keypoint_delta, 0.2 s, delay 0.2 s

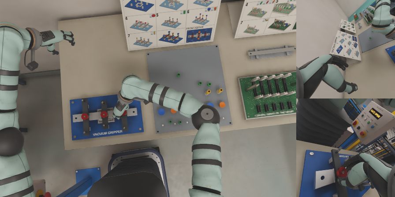R -117 983 108, 1 100 1, -67 1 -74, 21, tips 12 22 104, 20 57 105, 5 55 104. L -301 746 312, 0 100 0, -79 0 -62, 50, tips 13 -8 105, 20 -71 106, 5 -71 106. Base. Camera 1042, 0 99 17, 100 0 0

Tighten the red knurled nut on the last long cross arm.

R502500501498501468501500530t503514496i499492498m500496498 L501499499500501500500501500t500500500i500499500m500499500 B500500500
